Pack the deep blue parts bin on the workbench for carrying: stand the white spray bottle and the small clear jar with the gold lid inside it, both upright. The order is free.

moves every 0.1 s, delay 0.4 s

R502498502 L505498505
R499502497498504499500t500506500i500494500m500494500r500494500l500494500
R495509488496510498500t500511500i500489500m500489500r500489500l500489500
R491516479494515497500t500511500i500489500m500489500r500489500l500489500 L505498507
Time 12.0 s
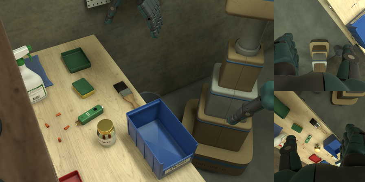C548 R498630457500600501596500472157t500404681i543593684m514593684r486593684l457593684e498596534 L596658361500600500404500528156t500597680i543407683m514407683r486407683l457407683e650596426

R489520472493518495500t500510499i500489500m500489500r500489500l500489500
R487522468491521495500t500509499i500489500m500489500r500489500l500489500
R487523467491523495500t500510499i500489500m500489500r500489500l500489500
R487524467491523495500t500510499i500490499m500490499r500490499l500490499
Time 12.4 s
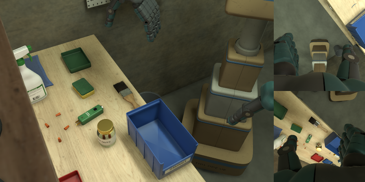C548 R496633453503600497593497463149t500410682i543586684m514586684r486586684l457586684e499598533 L596658361500600501404500528156t500597680i543407683m514407683r486407683l457407683e650594426

R487524466490523495500t500510499i500490499m500490499r500490499l500490499
R487524466490523496500t500510500i500496500m500496500r500496500l500496500
R487524466491523496500t500505500i500495500m500495500r500495500l500495500
R487525465491523495500t500505500
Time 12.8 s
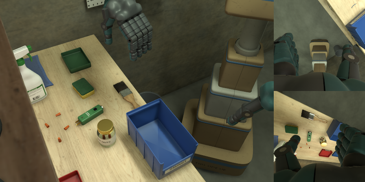C548 R490644439508598484575484437126t500421681i543573684m514573684r486573684l457573684e501608526 L596658361500600501404500528156t500597680i543407683m514407683r486407683l457407683e650595426

R487525465490523495500
R487525465490523496500t500513500i500494500m500494500r500494500l500494500
R488526466491523496500t500503500i500499500m500499500r500499500l500499500
R489526468491522496500t500501500
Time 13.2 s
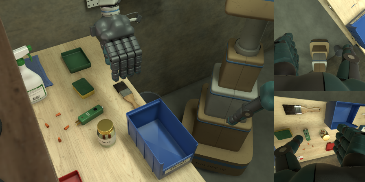C548 R484656423508595469548469418110t500430680i543566684m514566684r486566684l457566684e505617519 L596658361500600501404500528156t500597680i543407683m514407683r486407683l457407683e650595426

R491524471492520496500t500497500i500502500m500502500r500502500l500502500
R493521477493516497500
R496518484495511499500
R499512492497506500500
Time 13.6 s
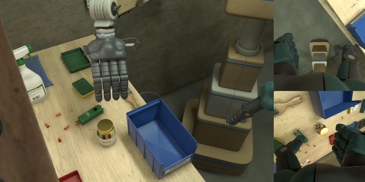C548 R477668407503590456515456411100t500436680i543562683m514562683r486562683l457562683e511625511 L596658361500600501404500528156t500597680i543407683m514407683r486407683l457407683e650595426

hold
hold
R501498500
R500507495
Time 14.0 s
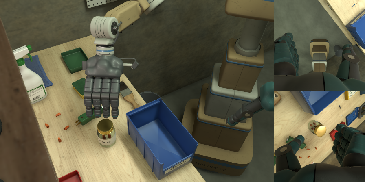C548 R474678397497586450494450414103t500434681i543563684m514563684r486563684l457563684e516630505 L596658360500600501404500528156t500597680i543407683m514407683r486407683l457407683e650595426

R501516488
R501523485499500501500
R501526486
R502526491
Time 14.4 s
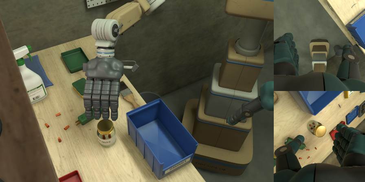C548 R474679396496586449494449414103t500434681i543563684m514563684r486563684l457563684e517631504 L596658361500600501404500528156t500597680i543407683m514407683r486407683l457407683e650595426

R502524495
R501521499
R502515501
R503507502
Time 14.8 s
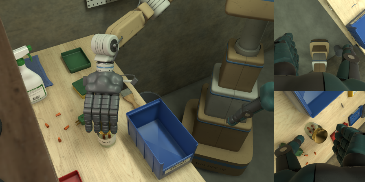C548 R473691389497586448494448415103t500434681i543563684m514563684r486563684l457563684e521632496 L596658360500600501404500528156t500597680i543407683m514407683r486407683l457407683e650595426

hold
R502497502
hold
hold
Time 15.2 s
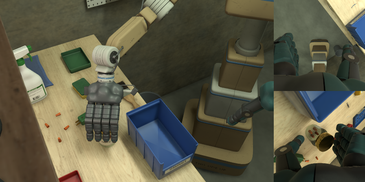C548 R473700388497585448494448415104t500434681i543563684m514563684r486563684l457563684e524632491 L596658360500600501404500528156t500597680i543407683m514407683r486407683l457407683e650596426

Rt500502500i500497500m500497500r500497500l500497500
Rt500508500i500492500m500492500r500492500l500492500
Rt500512500i500488500m500488500r500488500l500488500
Rt500512500i500488500m500488500r500488500l500488500
Rt500512500i500488500m500488500r500488500l500488500
Rt500512500i500488500m500488500r500488500l500488500
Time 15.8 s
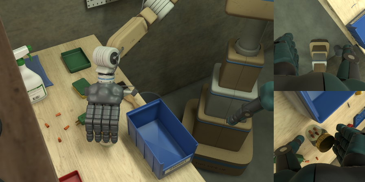C548 R473700388496585448494448415103t500434681i543563684m514563684r486563684l457563684e525632491 L596658360500600501404500528156t500597680i543407683m514407683r486407683l457407683e650595426

Rt500512500i500488500m500494500r500488500l500488500
Rt500502500i500495500m500499500r500495500l500495500
Rt500506499i500499500m500500499r500500499l500499500
Rt500516497i500496499m500497499r500497499l500496499
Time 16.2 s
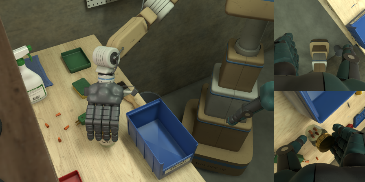C548 R473700388496585448494448415080t500445681i543550684m514550684r486550684l457550684e525632491 L596658360500600501404500528156t500597680i543407683m514407683r486407683l457407683e650595426

Rt500527494i500491498m500492498r500492498l500491498
Rt500528493i500490498m500490498r500490498l500490498
Rt500529493i500487498m500487498r500487498l500487498
Ri500487498m500486498r500486498l500487498
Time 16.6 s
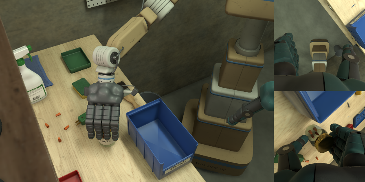C548 R473700388496585448494448415070t500448681i543544684m514544684r486544684l457544684e525632491 L596658361500600501404500528156t500597680i543407683m514407683r486407683l457407683e650595426

R503499502
Rt500526495
hold
hold
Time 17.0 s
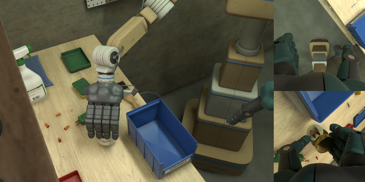C548 R473700388496586448494448415060t500456679i543542683m514542683r486542683l457542683e524632491 L596658361500600501404500528156t500597680i543407683m514407683r486407683l457407683e650595426

R504489501500500500500
R506476500501499500500
R512461497503498500500 L506498507
R519452495506497500500
R524449490506496501500
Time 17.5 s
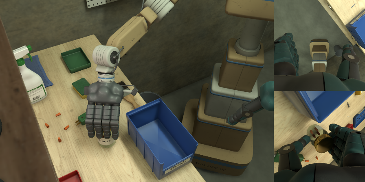C548 R473699388496586449494448414059t500455679i543540683m514540683r486540683l457540683e524632491 L596658361500600501404500528156t500597680i543407683m514407683r486407683l457407683e650595426

R526449486506494501500
R530454484505491501500
R534458483503489500500
R540468484502486500500
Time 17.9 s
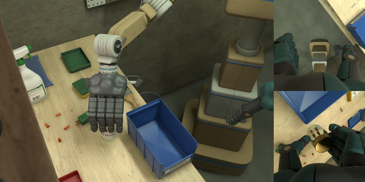C548 R478684386497589454497454411058t500456679i543540683m514540683r486540683l457539683e523630490 L596658361500600501404500528156t500597680i543407683m514407683r486407683l457407683e650597426

R547477485501484500500
R552489488502483499500
R554496490502483500500
R550500493502485500500
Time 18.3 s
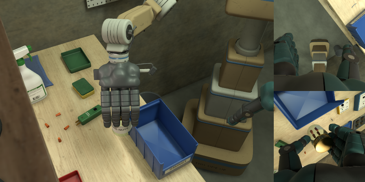C548 R491666379502591460511460409058t500456680i543540683m514540683r486540683l457539683e525623481 L596658361500600501404500528156t500597680i543407683m514407683r486407683l457407683e650596426

R545500495501487499500
R536498497501489499500
R528498499501492500500
R516498500500496500500
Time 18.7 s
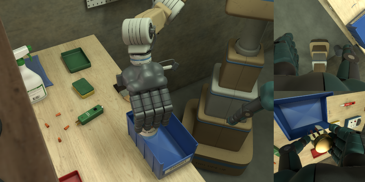C548 R513663373511593464533462414058t500456680i543540683m514540683r486540683l457539683e532623474 L596658361500600501404500528156t500597680i543407683m514407683r486407683l457407683e650597426

R506498501500499499500
hold
hold
R502510502
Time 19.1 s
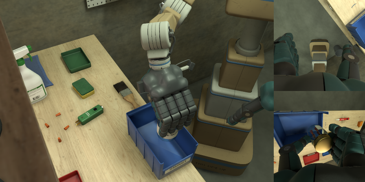C548 R527663371517593467545463419058t500456680i543540683m514540683r486540683l457539683e538626470 L596658361500600501404500528156t500597680i543407683m514407683r486407683l457407683e650596426

R502522502
R502531502
R501532501500500501500
R501535502
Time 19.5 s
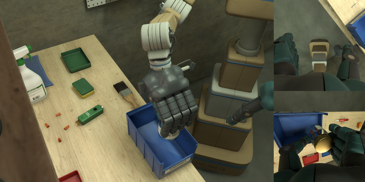C548 R527664371517593467545463419058t500456680i543540683m514540683r486540683l457539683e538626470 L596658361500600501404500528156t500597680i543407683m514407683r486407683l457407683e650596426

R502535502
R502532502
R502528503
R502522503
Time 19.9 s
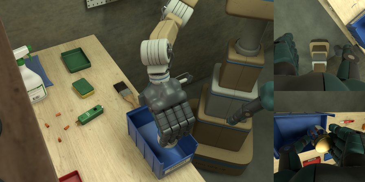C548 R527678371517593468545464419058t500456680i543540683m514540683r486540683l457539683e541630471 L596658361500600501404500528156t500597680i543407683m514407683r486407683l457407683e650596426

R502516503
R502506502
R502499502
hold
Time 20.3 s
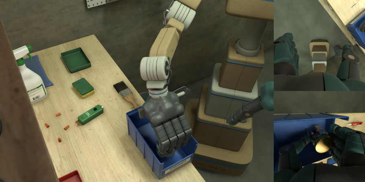C548 R527693371518593468545464419058t500456680i543540683m514540683r486540683l457539683e543633472 L596658361500600501404500528156t500597680i543407683m514407683r486407683l457407683e650596426

hold
hold
R502497502500499500500
R502498502
R502500502
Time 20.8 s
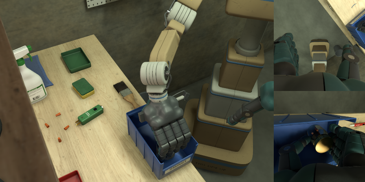C548 R527697371517593468545463419058t500456680i543540683m514540683r486540683l457539683e544634472 L596658361500600501404500528156t500597680i543407683m514407683r486407683l457407683e650597426

R502503503
R502503503
R502503503
R502497503 L505498507
hold
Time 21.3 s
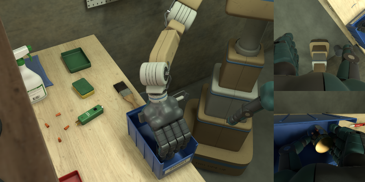C548 R527697371518593468546464419058t500456680i543540683m514540683r486540683l457539683e544634472 L596658361500600501404500528156t500597680i543407683m514407683r486407683l457407683e650596426

hold
hold
hold
hold
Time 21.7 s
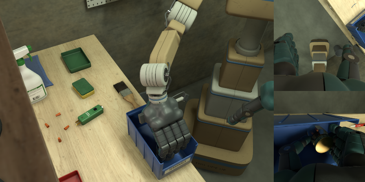C548 R527698371517593468546464419058t500456680i543540683m514540683r486540683l457539683e545634471 L596658361500600501404500528156t500597680i543407683m514407683r486407683l457407683e650596426

Rt500517496i500493499m500493499r500493499l500493499
Rt500504500i500498500m500498500r500498500l500498500
R502497502t500499500i500501500m500501500r500501500l500501500
Rt500499500i500502500m500502500r500502500l500502500
Rt500499500i500502500m500502500r500502500l500502500
Rt500498500i500503500m500503500r500503500l500503500
Rt500493500i500507500m500508500r500508500l500507500
